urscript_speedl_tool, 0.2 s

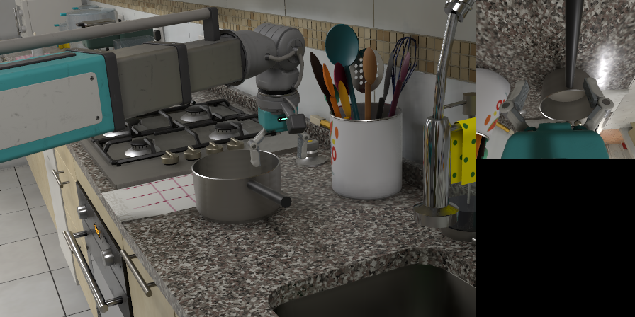R 42 349 1029, -3 99 10, -95 0 -30, 70. Camera 486, -2 31 95, 100 8 0

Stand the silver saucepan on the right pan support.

speedl(in_tool([-0.165, 0.036, 0.016, 0.00, -0.10, 0.09]), a=5)
rq_move(0)
